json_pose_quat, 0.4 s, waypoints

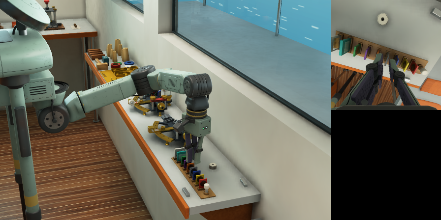R 594 -410 74, 0 0 -100, 22 -97 0, 12. Base. Camera -29 -1547 776, 38 84 -38, 91 -41 1
{"arm": {"position": [0.594, -0.410, 0.074], "rotation": [0.002, -0.994, -0.112, 0.000], "gripper": 0.012}, "base": [0.000, 0.000, 0.000]}

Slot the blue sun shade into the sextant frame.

{"arm": {"position": [0.587, -0.440, 0.068], "rotation": [0.001, -0.999, 0.050, 0.000]}}
